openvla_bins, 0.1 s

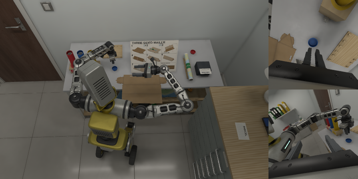R 5 -134 1380, -97 1 24, 16 -72 68, 80. L -193 -252 1744, 5 49 87, -24 -84 48, 14. Base. Camera 1508, 0 -49 -87

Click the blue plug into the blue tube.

128 128 128 128 128 128 185 130 133 136 128 126 129 32 128 128 128
